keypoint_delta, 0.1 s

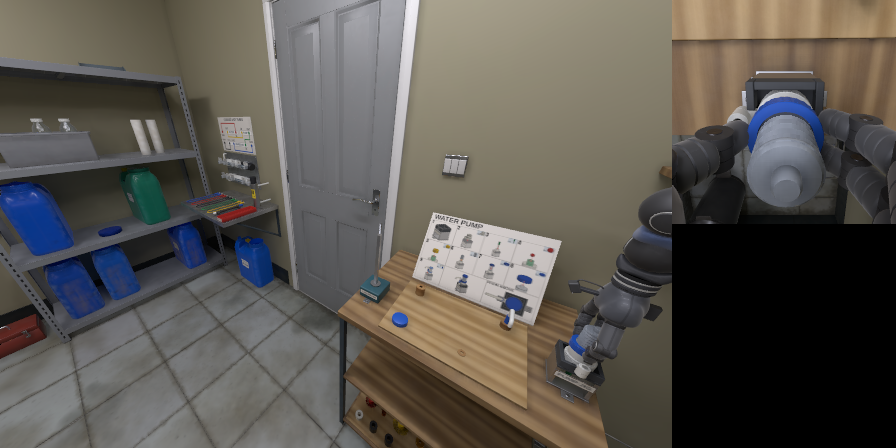R 612 499 368, -1 100 1, 67 0 74, 50, tips 0 -37 176, 15 36 178, -15 35 178. Base. Camera 640, 0 42 91, 100 1 0

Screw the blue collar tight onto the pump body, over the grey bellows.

R498499500511499511491499489t500515496i500489498m500489498
